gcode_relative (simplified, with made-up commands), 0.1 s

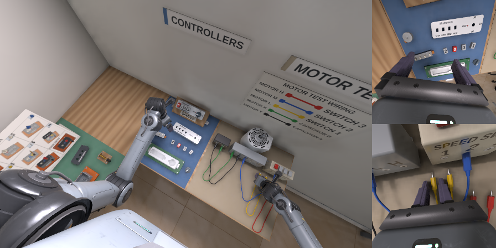R 437 -353 18, 42 0 -91, -1 -100 0, 25. L 420 273 180, 3 -6 -100, -37 -93 4, 94. Base. Camera 209 26 959, 32 17 -93, 47 -88 0

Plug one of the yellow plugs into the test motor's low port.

T1 G91 G1 X0.0 Y0.0 Z0.0 A0.0 B0.0 C0.0 S0.5
